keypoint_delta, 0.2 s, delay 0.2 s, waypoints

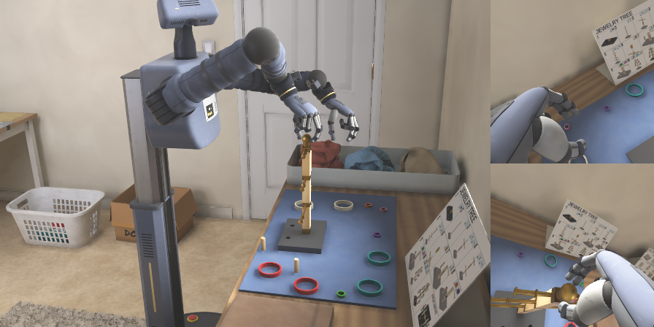R 174 522 1620, 0 100 -1, 80 0 -59, 35, tips 15 22 124, 24 72 125, 7 72 126, -10 40 62, -21 39 56. L 311 581 1780, -10 95 -28, -94 0 33, 38, tips 15 -21 125, 24 -73 126, 6 -73 125, -10 -40 66, -22 -39 60. Base. Camera 892, -1 35 94, 100 4 0

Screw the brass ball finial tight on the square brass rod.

R500500499486500458514500544t499500500i500500500m500500500r500500502l500500503 L501500499494499501502499498t500500500i500499500m500500500r500500500l500500500 B500500500
